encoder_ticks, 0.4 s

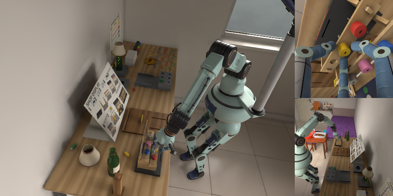R joints -34 47 82 -28 39 77, 538 309 101, 27 -10 -96, 88 -37 29, 32, tips 0 -25 147, 21 12 146, -21 11 147. Torso joints 291. Base. Camera 793 869 971, -22 -72 -66, -97 22 9
1657,2581,2978,1726,2496,2929,32,0,-25,147,21,12,146,-21,11,147,291,0,0,2048

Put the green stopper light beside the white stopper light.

1655,2567,2980,1732,2506,2922,33,0,-24,147,21,12,147,-22,12,147,291,0,0,2048
